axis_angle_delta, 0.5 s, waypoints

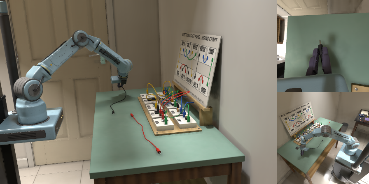R 556 408 870, -15 61 -78, 97 23 -1, 11. Base. Camera 468 -1476 1304, 11 96 -25, 99 -12 -6

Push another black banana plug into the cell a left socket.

position: 5.1 -12.3 6.7; rotation: -0.61 -0.31 0.73 34.8; gripper: 0.0
